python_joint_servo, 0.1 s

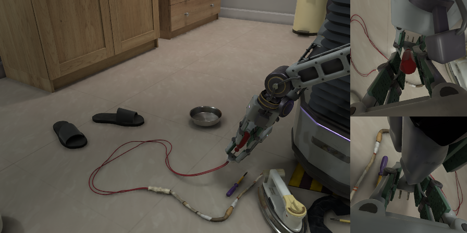R joints -7 -6 4 54 -17 7 -18, 486 -204 107, 81 4 -59, 31 -88 37, 33. L joints 40 -6 -93 44 47 -37 -63, 477 -172 186, 19 -33 -93, -76 55 -35, 26. Torso joints 18. Camera 1084 489 756, -41 -77 -49, -88 48 -2
right.servo_j([-0.122, -0.106, 0.063, 0.941, -0.305, 0.129, -0.319])
right.gripper.move(0.033)
left.servo_j([0.699, -0.103, -1.622, 0.769, 0.821, -0.642, -1.106])
left.gripper.move(0.026)
torso.move(0.018)

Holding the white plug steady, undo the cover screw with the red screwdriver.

right.servo_j([-0.122, -0.109, 0.067, 0.940, -0.305, 0.133, -0.321])
right.gripper.move(0.001)
left.servo_j([0.691, -0.102, -1.611, 0.768, 0.812, -0.643, -0.801])
left.gripper.move(0.000)
